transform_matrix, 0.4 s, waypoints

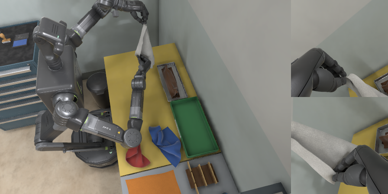R 461 138 157, -26 96 -3, 95 25 -20, 0, tips 15 39 126, 22 53 126, 3 48 127, -12 47 122, -28 49 109. L 511 166 382, 34 -2 -94, -94 3 -34, 0, tips 15 -40 125, 22 -52 126, 4 -51 125, -12 -47 121, -27 -48 110. Base. Camera 358 -688 1037, 7 51 -86, 97 -23 -6
right matrix: 0.188 0.946 -0.264 0.461 0.081 0.253 0.964 0.138 0.979 -0.203 -0.029 0.157; gripper: 0.000; thumb: 0.015 0.039 0.126; index: 0.022 0.053 0.126; middle: 0.003 0.048 0.127; ring: -0.012 0.047 0.122; little: -0.028 0.049 0.109
left matrix: -0.034 -0.940 0.340 0.511 -0.999 0.030 -0.017 0.166 0.006 -0.341 -0.940 0.382; gripper: 0.000; thumb: 0.015 -0.040 0.125; index: 0.022 -0.052 0.126; middle: 0.004 -0.051 0.125; ring: -0.012 -0.047 0.121; little: -0.027 -0.048 0.110
base: 0.000 0.000 0.000

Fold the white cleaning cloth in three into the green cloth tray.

right matrix: 0.177 0.951 -0.255 0.461 0.102 0.240 0.965 0.133 0.979 -0.196 -0.054 0.158; thumb: 0.016 0.063 0.119; index: 0.020 0.043 0.122; middle: 0.004 0.042 0.124; ring: -0.012 0.048 0.121
left matrix: -0.034 -0.940 0.341 0.511 -0.999 0.031 -0.016 0.165 0.005 -0.341 -0.940 0.382; thumb: 0.017 -0.058 0.119; index: 0.021 -0.042 0.122; middle: 0.005 -0.047 0.123
